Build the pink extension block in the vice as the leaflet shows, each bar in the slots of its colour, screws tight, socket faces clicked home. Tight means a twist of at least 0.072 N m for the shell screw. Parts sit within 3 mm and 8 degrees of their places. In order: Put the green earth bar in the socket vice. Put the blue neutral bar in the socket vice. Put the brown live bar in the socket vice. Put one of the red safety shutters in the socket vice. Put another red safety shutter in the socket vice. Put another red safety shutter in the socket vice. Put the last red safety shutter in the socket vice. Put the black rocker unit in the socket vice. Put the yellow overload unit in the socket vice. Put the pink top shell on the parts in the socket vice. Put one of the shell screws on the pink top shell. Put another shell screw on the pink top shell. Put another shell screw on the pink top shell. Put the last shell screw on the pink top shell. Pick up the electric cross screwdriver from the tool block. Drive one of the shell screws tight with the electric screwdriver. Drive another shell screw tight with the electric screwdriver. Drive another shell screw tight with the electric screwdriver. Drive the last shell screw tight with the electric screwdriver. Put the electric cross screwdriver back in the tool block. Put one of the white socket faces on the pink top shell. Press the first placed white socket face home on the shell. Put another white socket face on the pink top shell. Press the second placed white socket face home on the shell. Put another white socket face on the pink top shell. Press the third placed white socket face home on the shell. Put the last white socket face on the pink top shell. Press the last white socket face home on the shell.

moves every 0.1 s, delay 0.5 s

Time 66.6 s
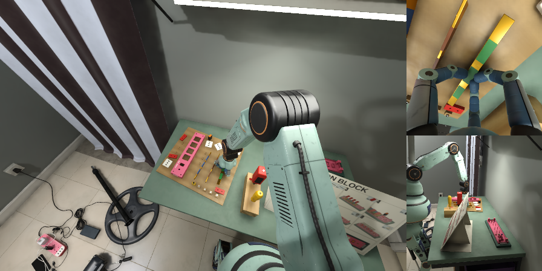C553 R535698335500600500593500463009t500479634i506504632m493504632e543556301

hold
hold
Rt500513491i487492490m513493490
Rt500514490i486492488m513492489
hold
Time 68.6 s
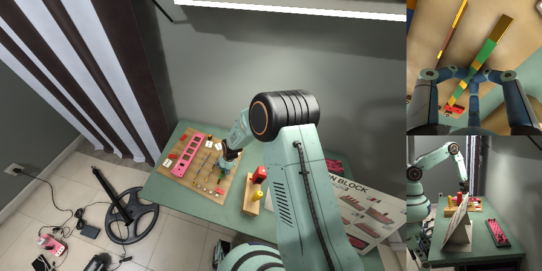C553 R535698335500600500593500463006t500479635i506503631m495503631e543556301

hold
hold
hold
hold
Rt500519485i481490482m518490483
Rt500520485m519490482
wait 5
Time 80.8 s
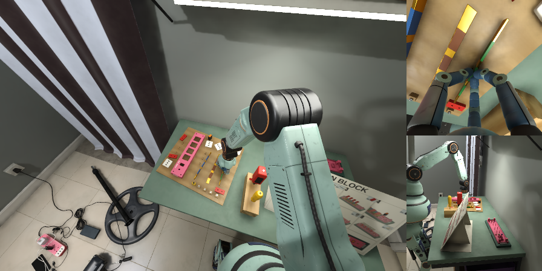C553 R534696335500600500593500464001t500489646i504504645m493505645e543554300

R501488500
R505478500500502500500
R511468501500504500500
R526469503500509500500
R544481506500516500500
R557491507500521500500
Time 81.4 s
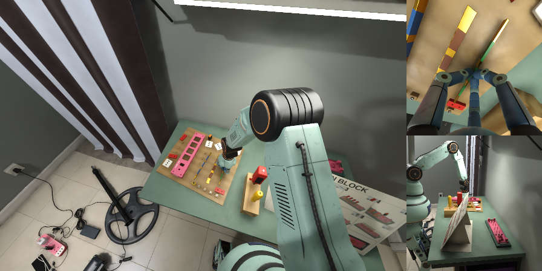C553 R534695335500600500593500464001t500489646i504504645m493505645e543553300

R562493508501523499500
R563494508501523499500
R563495508501523500500
R562496507501522500500
R563496507501522499500
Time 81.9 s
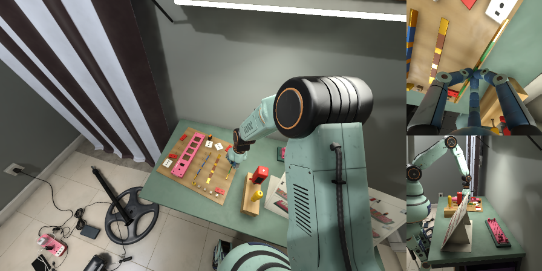C553 R548682337500600501585500448001t500489646i504504645m493505645e551544294

R562496508501523499500
R563496508501523500500
R563497508501523500500
R563498508501523500500
R561499508501522500500
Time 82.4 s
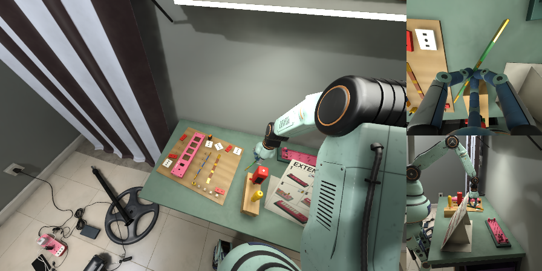C553 R582679341500600502556502417001t500489646i504504645m493505645e570544293

R562500508501522499500
R562500507502522499500
R558499507502521500500
R551499506501519500500
R543500505501516500500
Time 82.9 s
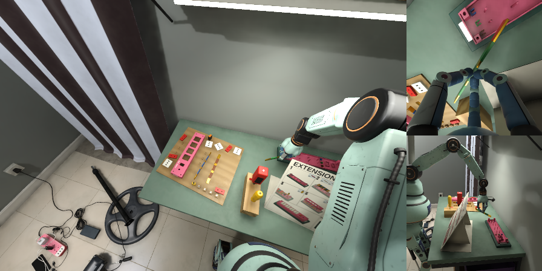C553 R616678346500600503515503401001t500489646i504504645m493505645e588550291

R531505504501511500500
R519512503501507500500
R509515502
R503513500
R500508500
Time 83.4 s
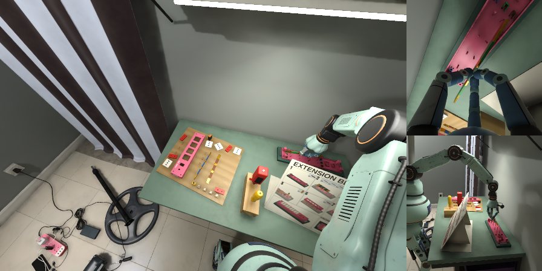C553 R647678350501600505477505403001t500489646i504504645m493505645e604562290

R499503500500500499500
hold
Ri489493493
hold
hold
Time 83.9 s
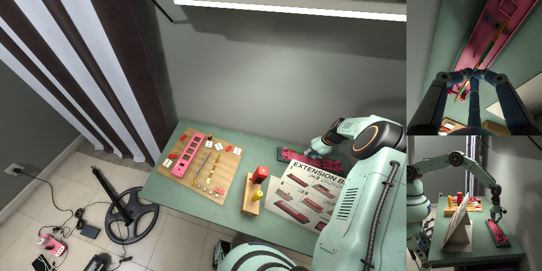C553 R655684351502600505468506405001t500489646i504504645m493505645e609571291

hold
R500503500
R500507500
R500509500
R500509501
R500509501
R500508501
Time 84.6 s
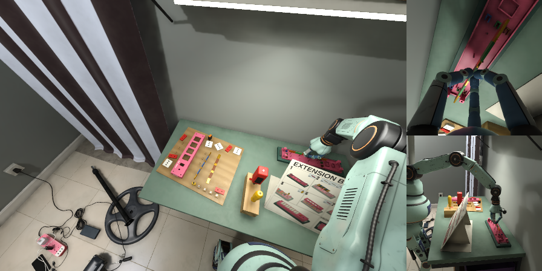C553 R654684351502600505468506405001t500489646i504504645m493505645e609571291

R500506500
R500504500
R500502500
hold
hold
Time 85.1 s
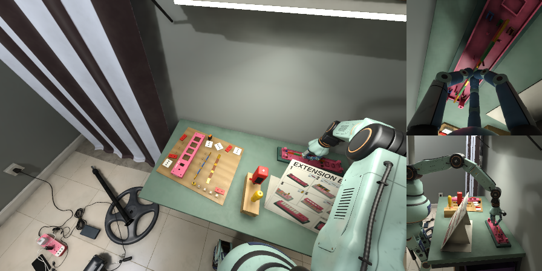C553 R654689351502600505468506405001t500489646i504504645m493505645e610575292

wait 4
R500500500t500505498i494497497m505497497
Rt500499500i499500500m501500500
Rt500498500i502501500m498501500
Rt500497500i503501500
hold
hold
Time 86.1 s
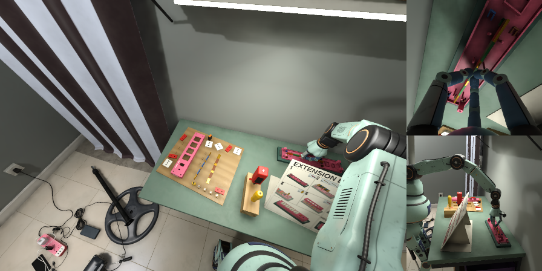C553 R654691351502600505468506405001t500489646i504504645m493505645e610576293

Rt500501500i504502500m499500500
Rt500501500i504502500m498501501
Rt500499500i504502500m497501501
Rt500499500i503501501
Ri503500501m498501501
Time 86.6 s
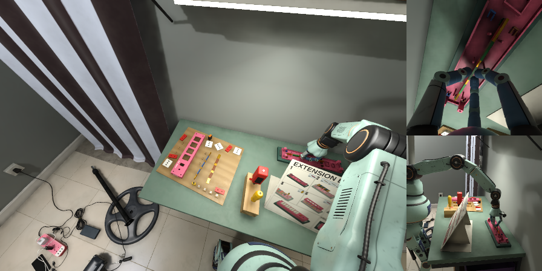C553 R654691351502600505468506405006t500486646i507506646m491506645e610576293

Ri503500501
Ri504500501m497501502
R500497500
R500490500
R497484500500497499500i503500501
R490482500500492499500i500500501
R479486499499483499500i499500500m500500499
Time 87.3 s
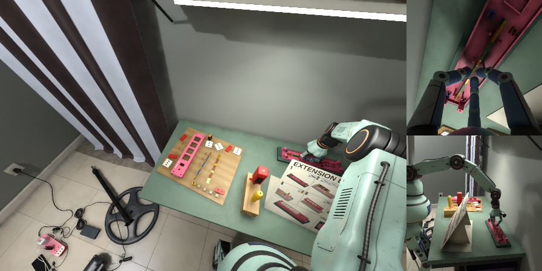C553 R654691351502600505468506405011t500485646i511507646m489507645e610576293

R468494498499473499500
R460499498498466498500
R457500498498464498500
R456500498498463499500
R455500498498462499500m500500501
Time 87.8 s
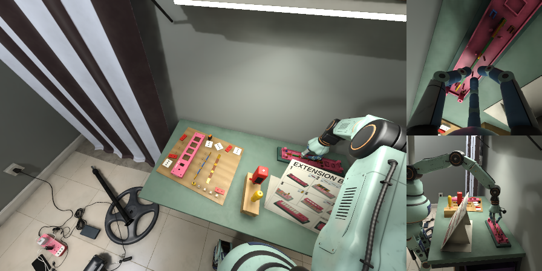C553 R651684351503600506476506403015t500485646i514508647m487507647e608571292

R456500498498463499500
R455500498499462499500
R456500497499463499500
R457500497498463499500
R456500498498462499500
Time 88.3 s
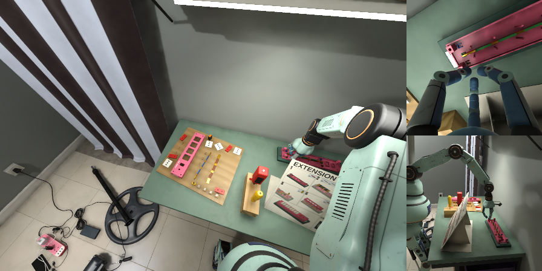C553 R629684350503600505540503409014t500485646i513507647m487507646e598560293

R456500498499463499500
R456500498499463499500
R456500498499463499500
R456501498499463499500
R457500498498463499500
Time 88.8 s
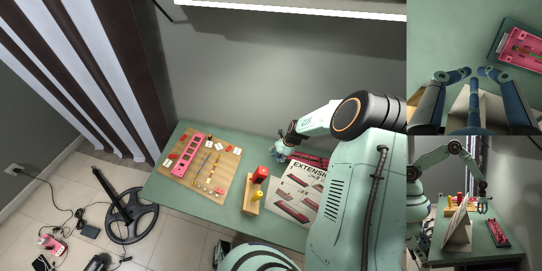C553 R605683348502600504591500458014t500485646i513507647m487507647e585553295

R456500498498463499500t500493500i505503500m495503500
R456500498499463500500
R456500497499463500500i505503500
R455501497499462500500t500498500
R456501498499462500500
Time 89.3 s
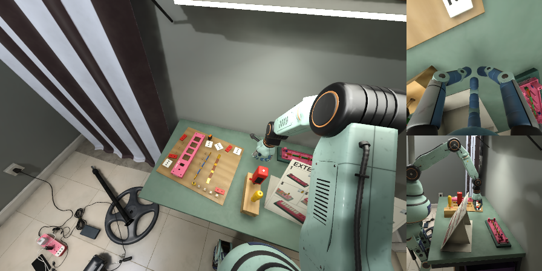C553 R581684347502600504596497527014t500485646i513507647m487507647e572549296

R457500498499463499500
R456500498499463499500
R455500498499462500500
R456500498499462500500
R457501498499463500500
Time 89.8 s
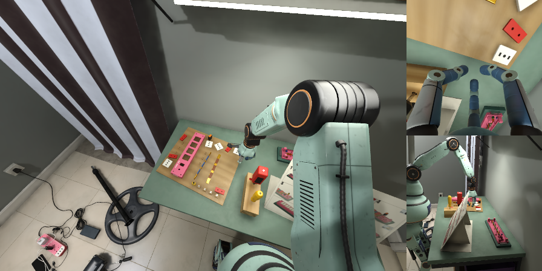C553 R557684346501600503555497584026t500478646i518510647m482510647e559547297

R456501497499463500500
R455500497499462500500
R457500498499464500500
R460501498499467500500
R466500498500471501500
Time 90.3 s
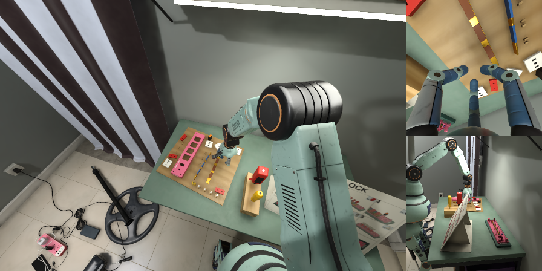C553 R533684344501600502487498599026t500478646i519511647m482510647e545548297

R472500499500476501500
R480500499500482500500
R487500499500489500500
R493500499500494501500
hold
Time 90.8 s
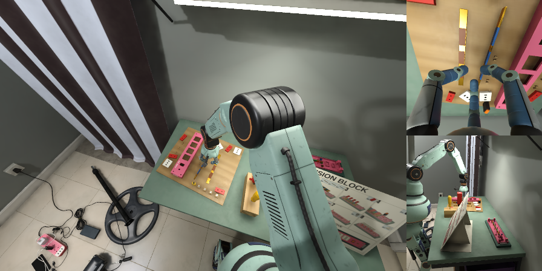C553 R510684343501600500428500570026t500478646i519511647m482510647e531551296

hold
hold
hold
hold
hold
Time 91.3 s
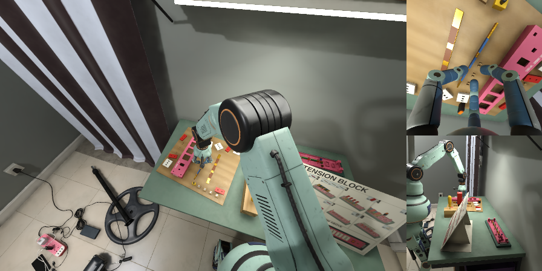C553 R502684342500600500413499550026t500478646i519511647m482510647e526552295

hold
R500506501
R500513501
R501519501
R501521500
R500518500
R500513500
R500510500
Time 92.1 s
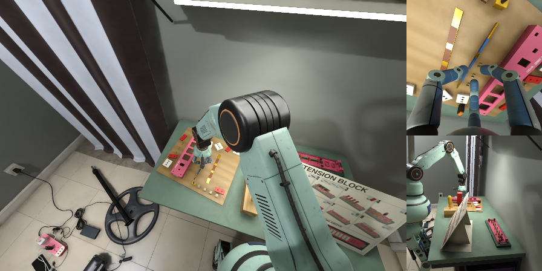C553 R502686343499600500413499550026t500478646i519511647m482510647e526553295

R500508500
R500504500
hold
R500500500
hold
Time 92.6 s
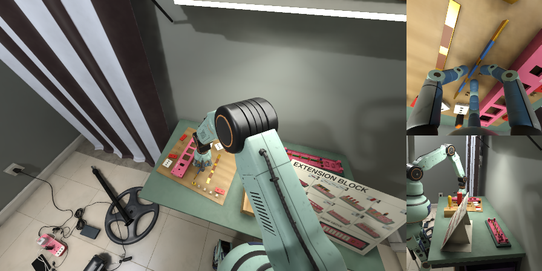C553 R502695343499600500413499550026t500478646i519511647m482510647e525560299

hold
Rt500505500i495497500m505497500
hold
Rt500505500m505497499
Rt500505500i495497500m504498499
Rt500502499i497498498m504498498
Rt500505497i492496496m508495496
Rt500502499i497499499m502499499
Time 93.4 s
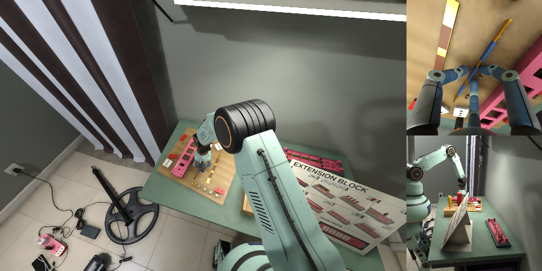C553 R502697343499600500413499550025t500479647i518510647m482510647e525561299

Rt500505499i494497498m505497498
Rt500508497i491495496m508495496
Rt500509496i490494494m510494494
Rt500509496i491494495
Ri492494495m508494495
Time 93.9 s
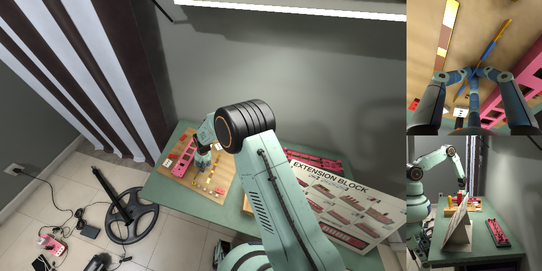C553 R502697343499600500413499550009t500486645i511506645m490506645e525561299

hold
hold
R500493500
R501485500
R506477501500502500500
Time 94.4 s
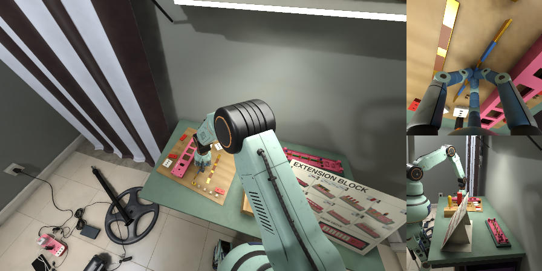C553 R502697343499600500413499550002t500489645i506504644m493504644e525561299

R514474501499504500500
R531480503499508500500
R547490505500511499500
R556495506500514499500
R559497506499515500500
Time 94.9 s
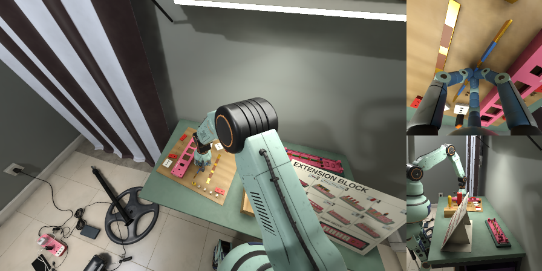C553 R503694343499600500413499550001t500489645i506504644m493504644e525559298

R560497506499515500500t500509495m507494495
R560496506500515499500
R561496506500515499500
R561497505500515499500
R560497505500515499500
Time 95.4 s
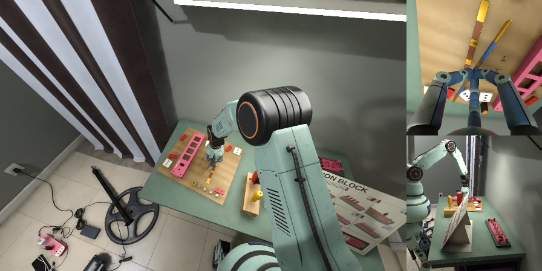C553 R521685345500600500423500564001t500489646i506504644m493504644e537551297

R561497506500515499500
R560497506499515499500i492494494m506494496
R560498506499515499500
R559499506500515499500
R560499506500515499500
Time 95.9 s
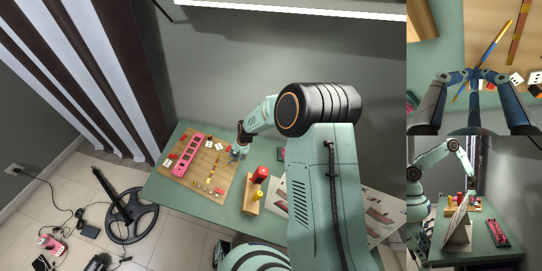C553 R554684348499600500444500583001t500489645i506504644m493504644e556549298

R560498506500515499500
R560499505500515499500
R561499506500516499500
R560500506500515499500
R560500506500515499500
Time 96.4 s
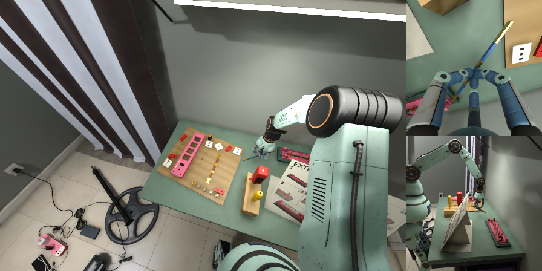C553 R587682351500600499470501595001t500489645i505504644m493504644e574552298

R559499506500515499500
R557499505500515499500
R554500505500514499500
R545501504500511499500
R537502503501509498500
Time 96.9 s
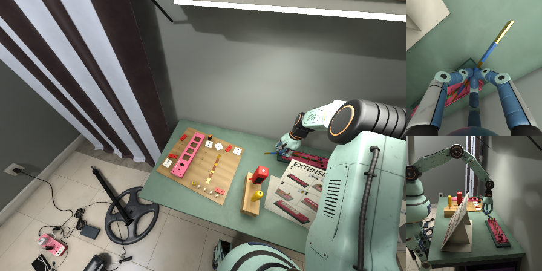C553 R620682354500600498498502600001t500489645i505504644m493504644e592561297

R524508503501506499500
R513514502500503499500
R505515501
R501510501
R500505500
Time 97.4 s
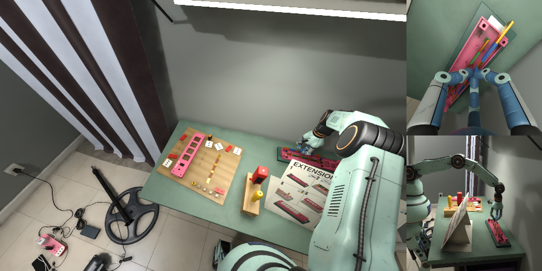C553 R649682357500600497524503597001t500489645i505504644m493504644e606577296

Rt500510495i493493495m505494497
hold
hold
hold
hold
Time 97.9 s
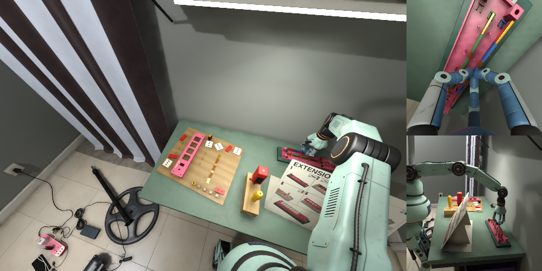C553 R656688358501600497530502596001t500489645i505504644m493504644e609588296

hold
R500503501498499501500
R501506502496497501500
R501508502496497500500
R500507501
R500505500
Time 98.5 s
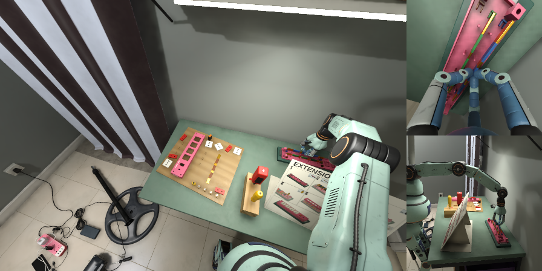C553 R656688358501600498529502596001t500489645i505504644m493504645e609588296

R500503500
R500502500
hold
hold
hold
